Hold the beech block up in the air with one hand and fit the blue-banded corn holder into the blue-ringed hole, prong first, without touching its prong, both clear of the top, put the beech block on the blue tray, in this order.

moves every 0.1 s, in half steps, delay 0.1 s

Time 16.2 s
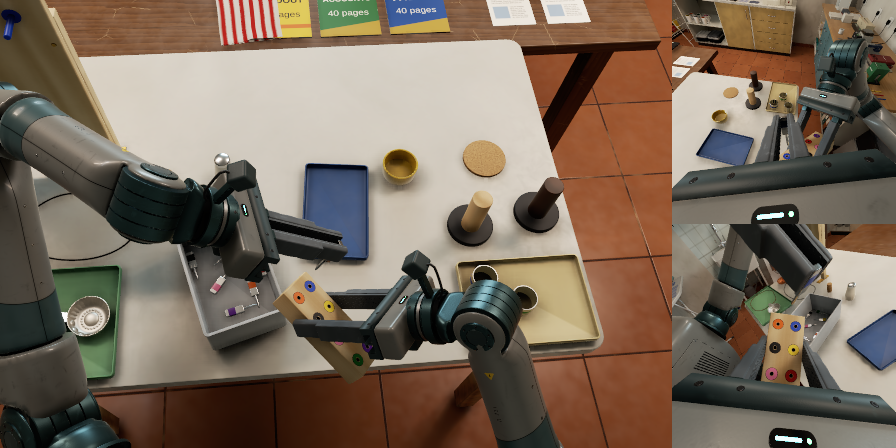C563 R500716324421558520550543575060e579737257 L511688338579560512527484405013e390673373

L499522487516512491500
L483536487
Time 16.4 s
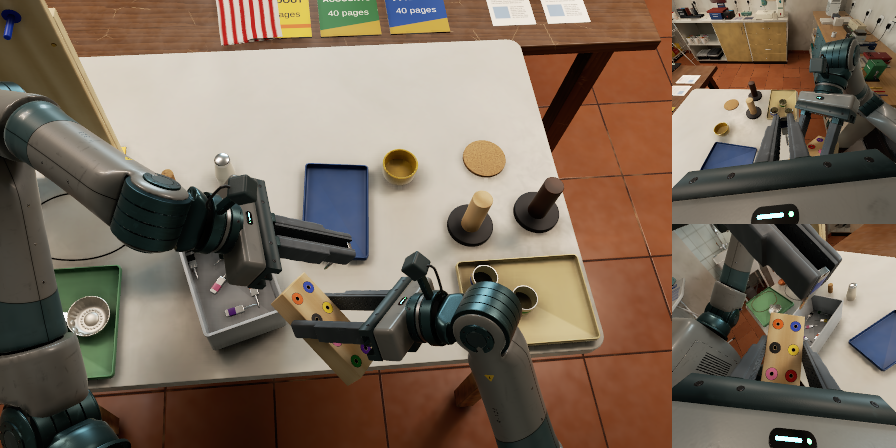C563 R500716324420557520550544575060e579738257 L514688337582556512521491403013e391674374

L472544488503502498500
R500498496 L472540488
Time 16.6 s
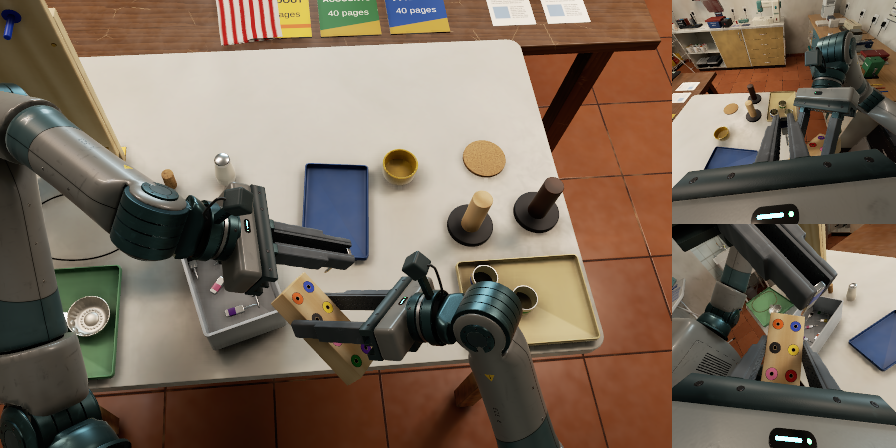C563 R500716324420557520550544575060e579737257 L513691336583554512518493402013e390676375

L478534490
L486520492
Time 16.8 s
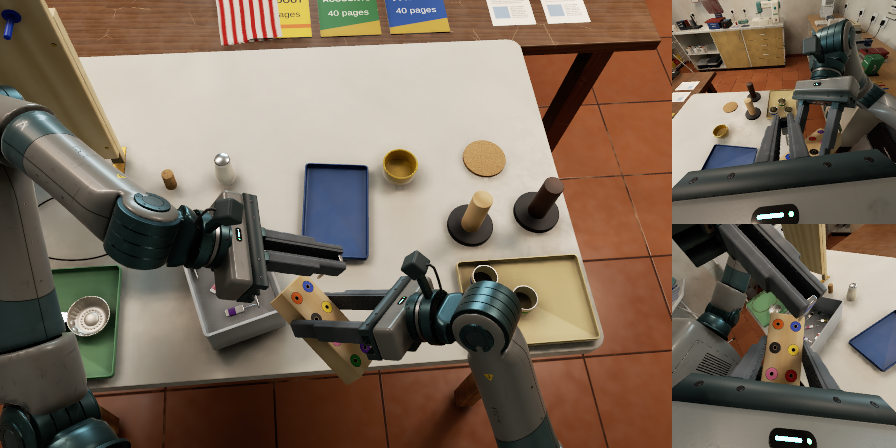C563 R500716324420557520550544575060e579737257 L510695335584553512518494402013e387678376

hold
hold
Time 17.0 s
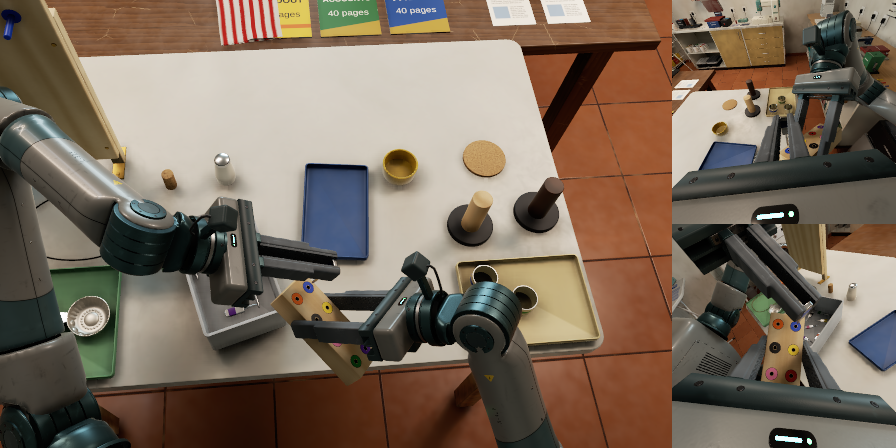C563 R500716324420557520550544575060e579737257 L509697335583554512518494402013e386679376

hold
L500500496501500502500
L499504494
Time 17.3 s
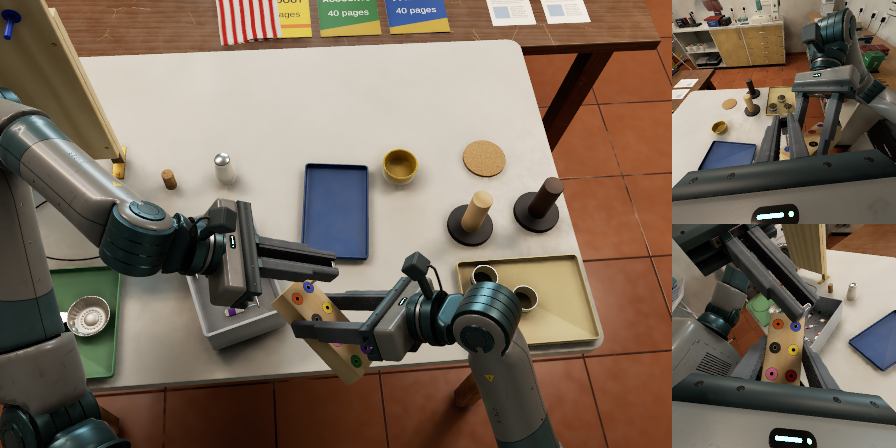C563 R500716324420557520550544575060e579737257 L508698335583554512518494402013e386679376

L496508493502500503500
L494510494
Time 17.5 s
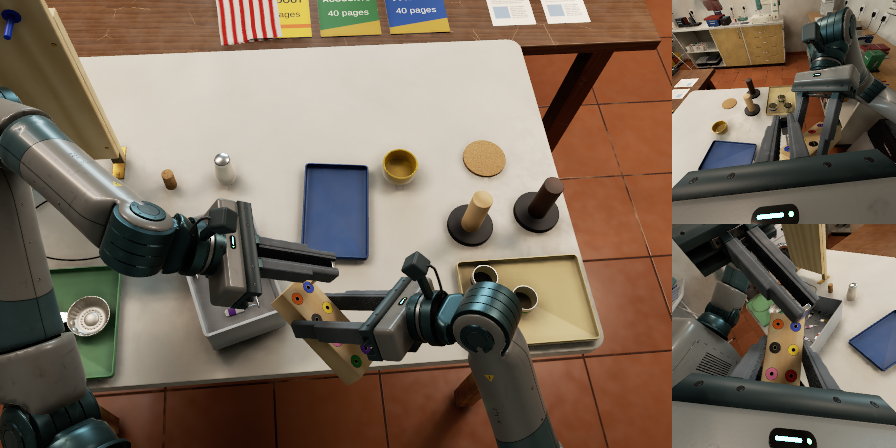C563 R500716324420557520550544575060e579737257 L508698335583554512518494402013e386679376

L492512493e502512508
L492514493e501514509
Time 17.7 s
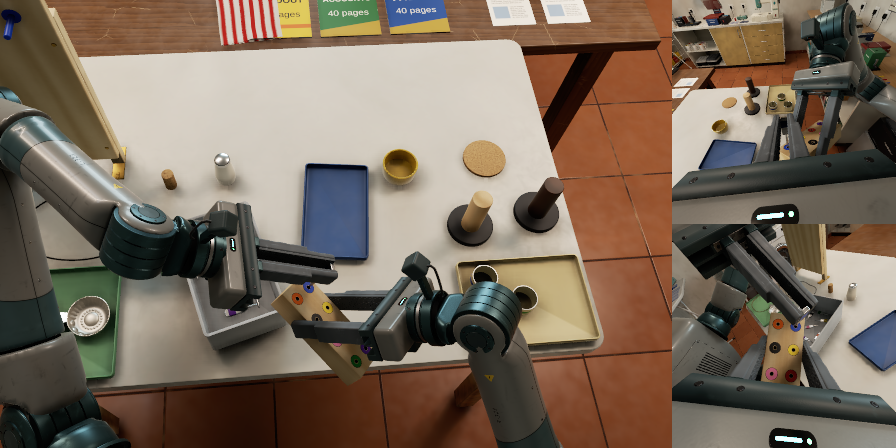C563 R500716324420557520550544575060e579737257 L508699334583555512518495402013e386679376

L489518493
L487520494500502500500
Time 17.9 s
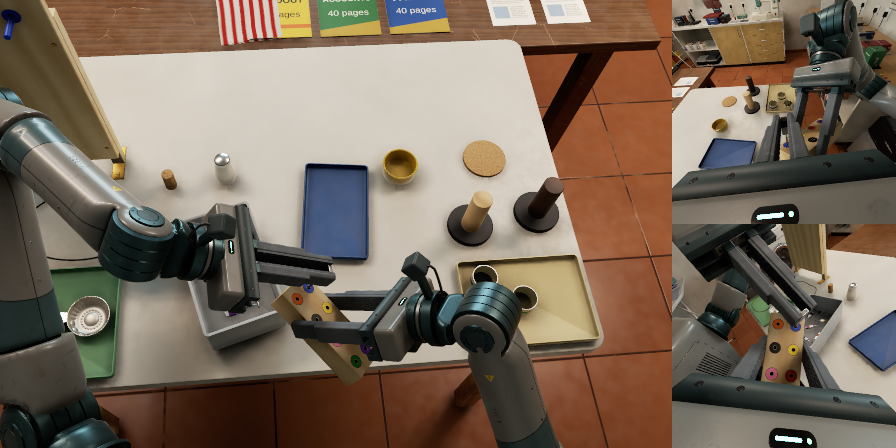C563 R500716324420557520550544575060e579737257 L507700334582555512518495402013e386680376

L486520492
L487518494
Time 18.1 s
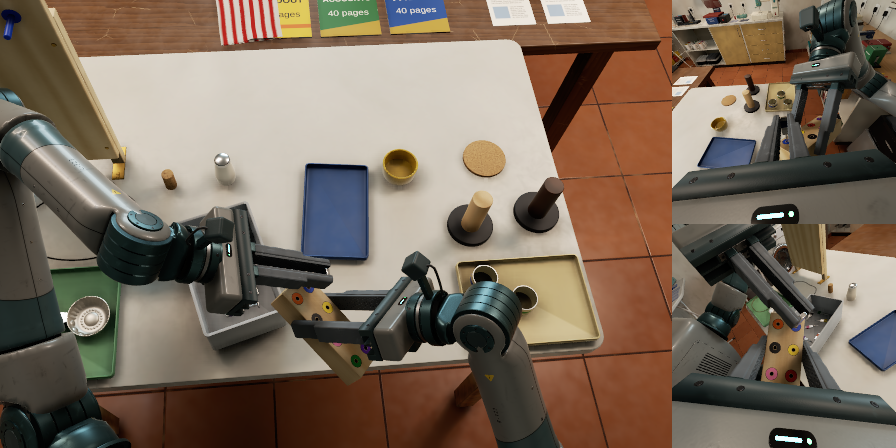C563 R500716324420557520550544575060e579737257 L506702334583555512518495402013e385681377

L490514494
L493510495
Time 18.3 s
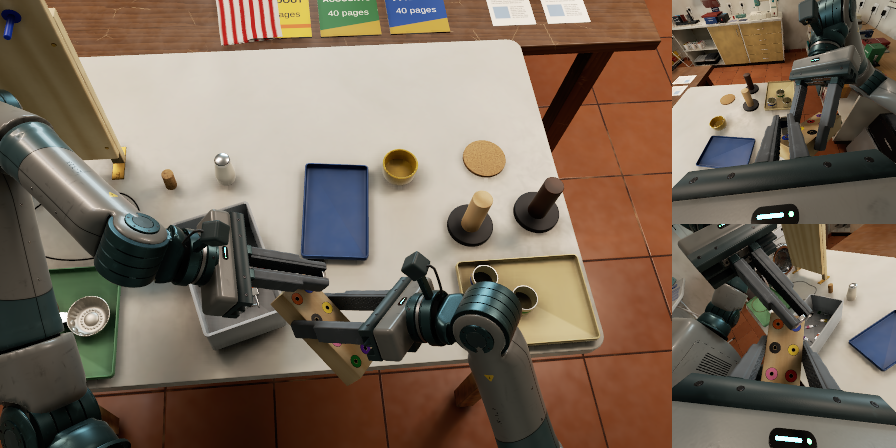C563 R500716324420557520550544575060e579737257 L505704334583555512517495402013e384682377

hold
hold
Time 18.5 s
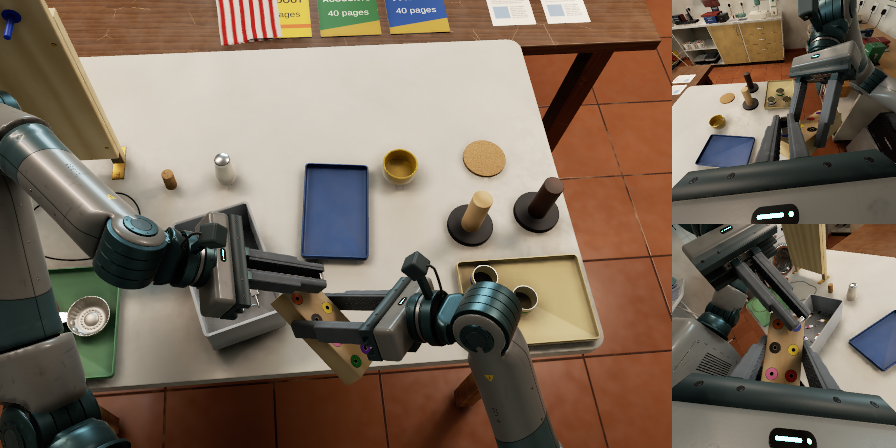C563 R500716324420557520550544575060e579737257 L504705333583555512517495402013e383682377

hold
hold
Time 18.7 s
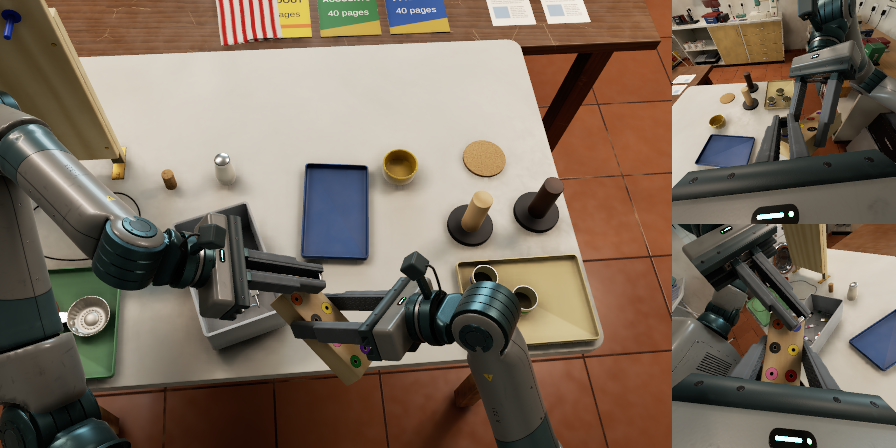C563 R500716324421558519550544575060e579737257 L504705333583555512517495402013e383682377

L501498497501500502523
hold
hold
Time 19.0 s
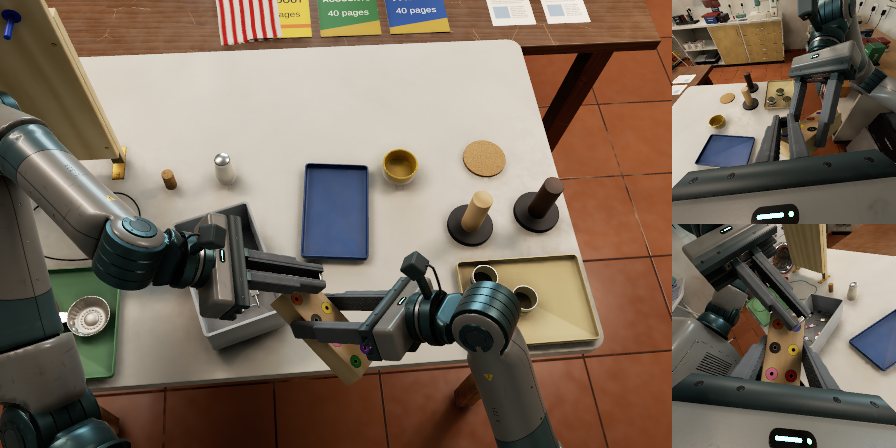C563 R500716324420557519550544575060e579737257 L504706333583555512517495402025e383682377

L500496496
L495494496
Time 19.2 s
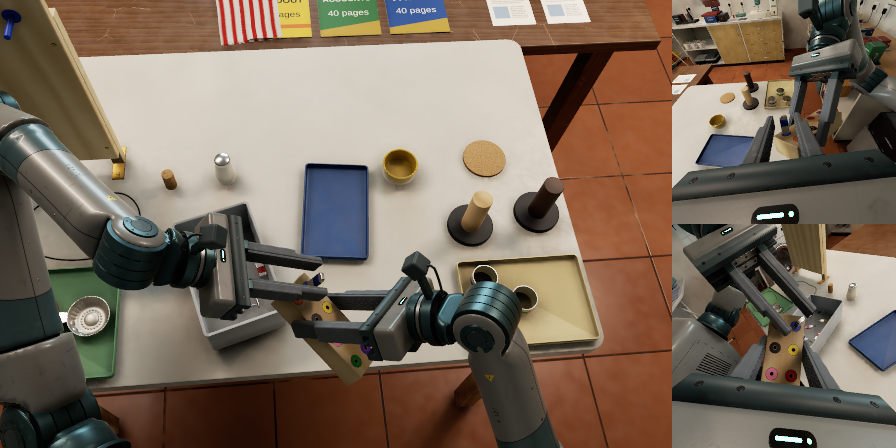C563 R500716324420557520550544575060e579737257 L504705333582555512517495402036e383682377

L487488494
L473480493
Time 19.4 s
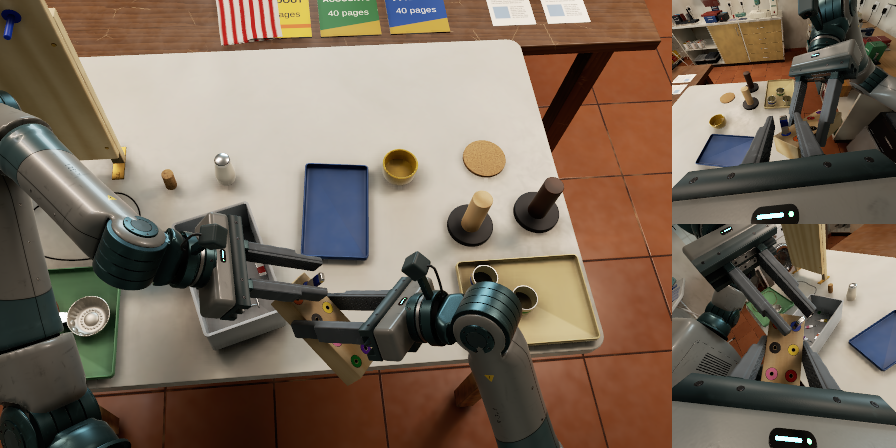C563 R500716324420557520550544575060e579737257 L504705333582555512517495402036e383682377

R500498500 L460472491
R502504511499504498500 L448466491
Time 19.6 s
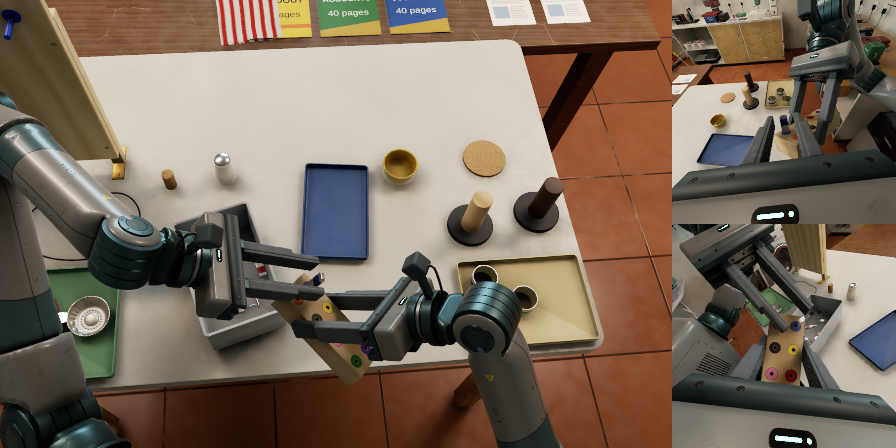C563 R500716324420557520550544575060e579737257 L502704333582555512518495402036e382682377

R503514529496508493500 L439462491e457516493
R504528555495516487500 L431466496
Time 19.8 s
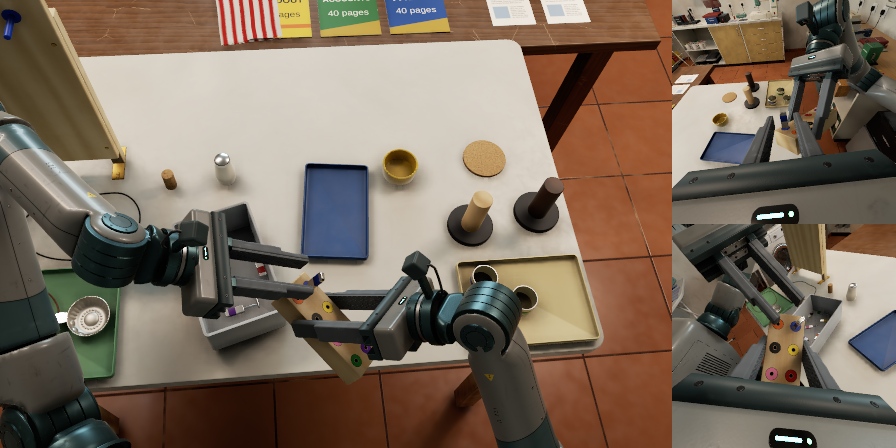C563 R500716325421557520550544574060e579737257 L498701333583555512518495402036e378683376

R507540579493524481500 L426472504
R512548600493530476500 L433482509
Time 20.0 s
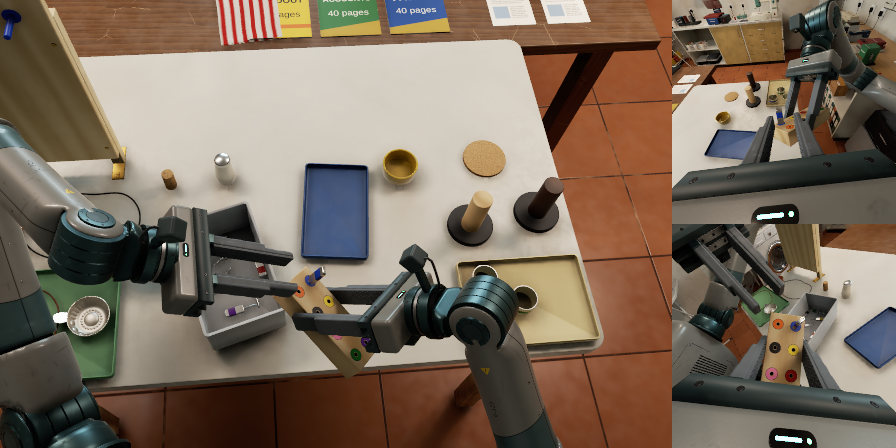C563 R501718328423560522554544572060e578736258 L493698332583555512517495402036e374684375

R514550608491534473500 L449490509
R514550612491536473500 L472496504
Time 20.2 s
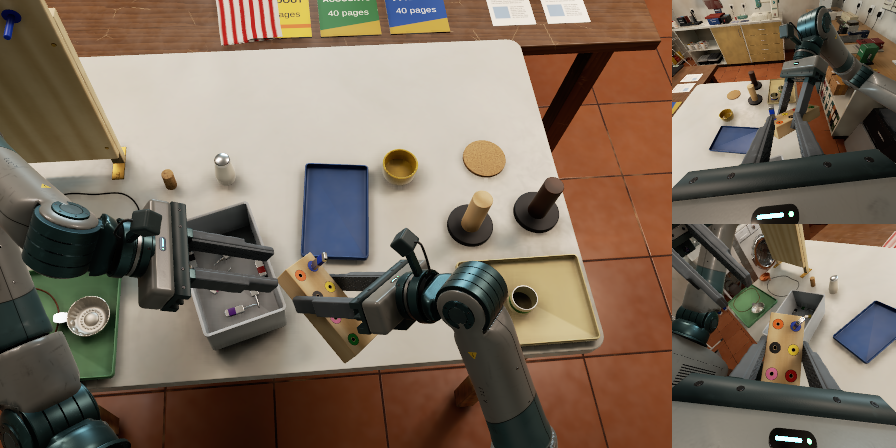C563 R501723337429566526563542566060e576733261 L486697333583555512518495402036e368688374

R516550611494538474500
R516548611497538474500
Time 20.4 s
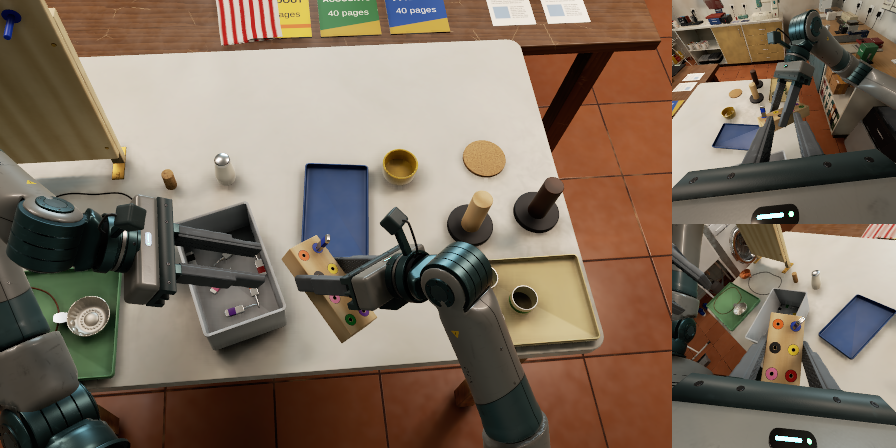C563 R503727347437572530572538558060e574729264 L483696334583555512517495402036e365690374

R516546611497538474500
R515546614497538474500
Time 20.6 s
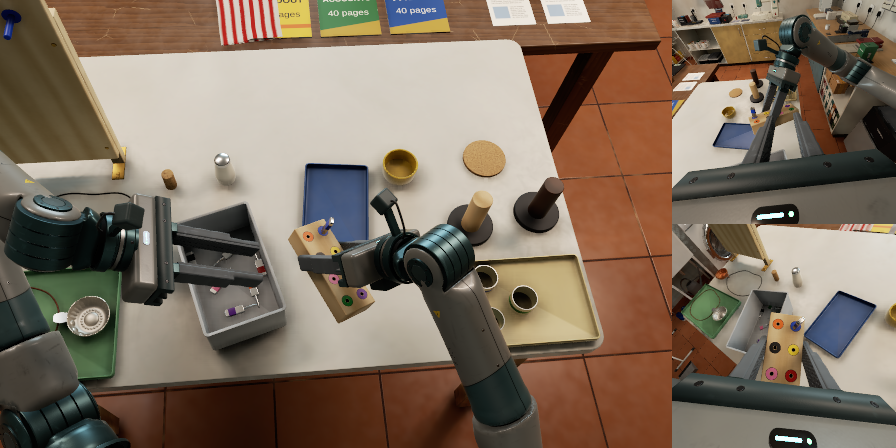C563 R504732356446577535580534549060e570726268 L483696335582555512517495402036e365690374

R514546612498538476500
R516548611499538475500
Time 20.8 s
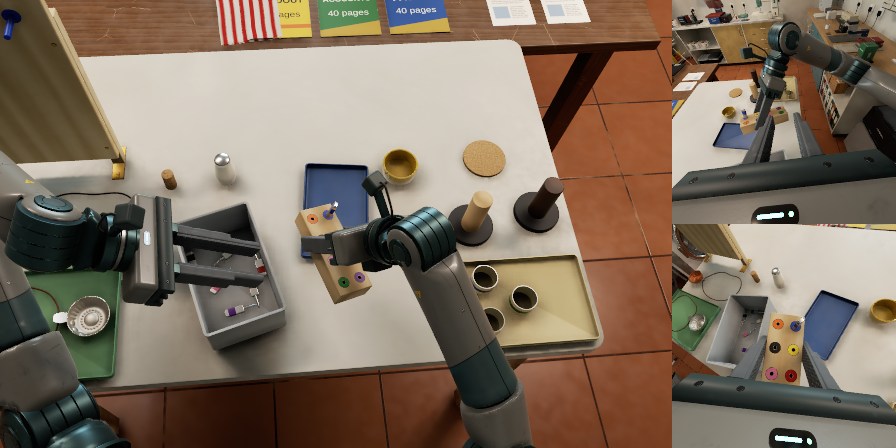C563 R505736366456581539588528539060e566723272 L483696334582555512518495402036e365690374

R518550610502538476500
R516554611502540476500 L500498496
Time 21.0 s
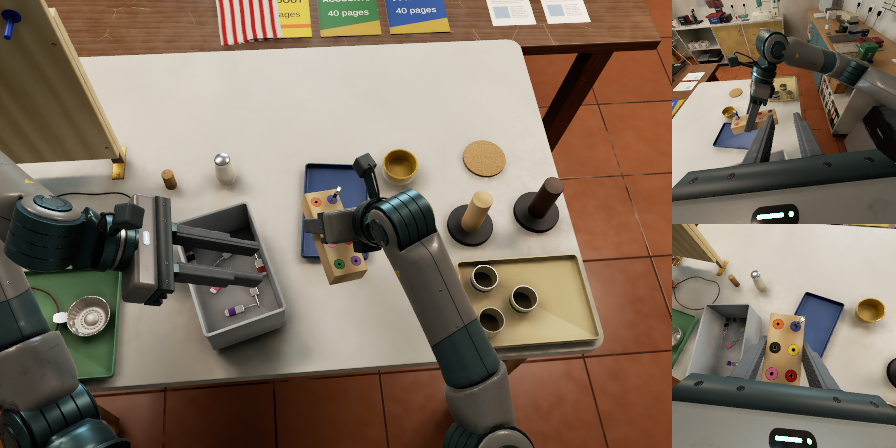C563 R507741376467584542593522529060e560720277 L483696335582555512518495402036e365690374

R517558608505538476500
R514562603506536478500
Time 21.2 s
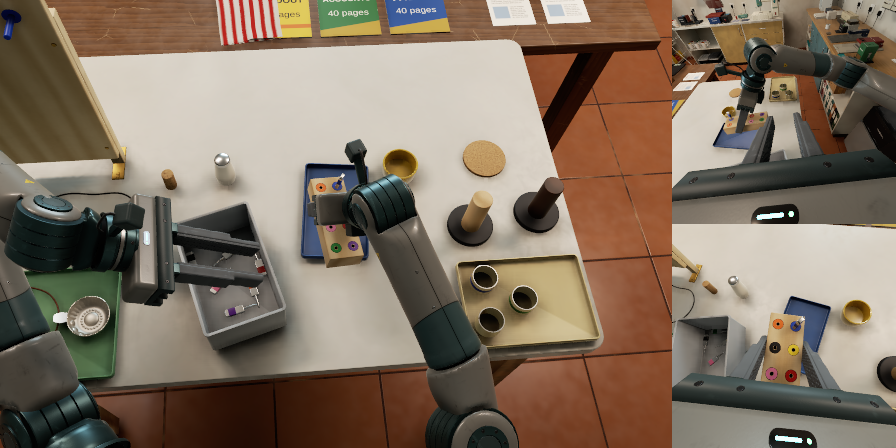C563 R508746386477586545597516518060e554718282 L483696334582555512518495402036e365690374

R514564591505534481500
R511564570504526484500
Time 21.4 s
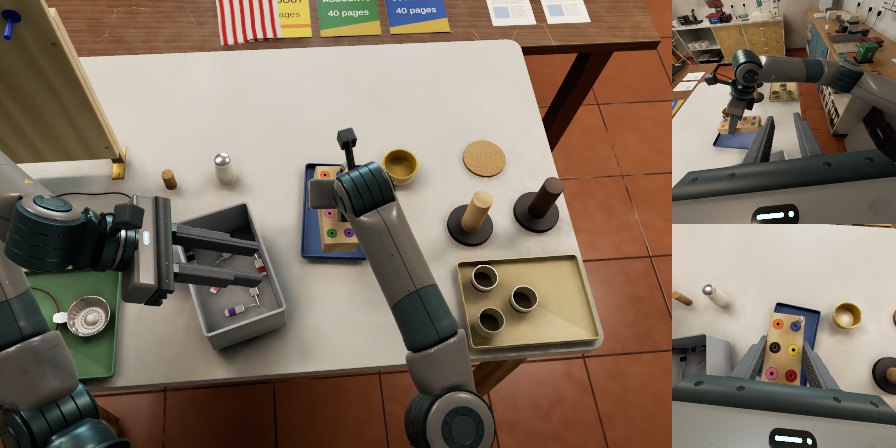C563 R510752395488587548599509508060e547718287 L483696335582555512518495402036e365690374

R508560549505518488500
R505548525503510494500
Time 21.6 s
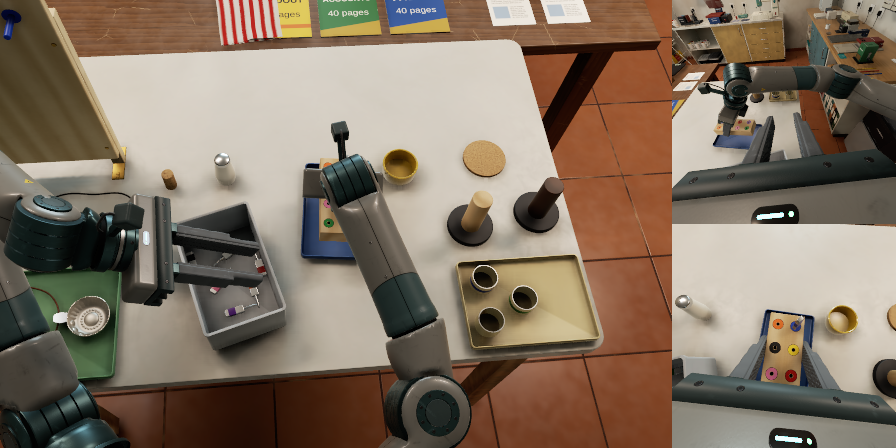C563 R511758403497587549600504499060e540719291 L483696335582555512518495402036e365690374

R502532508
R502516499
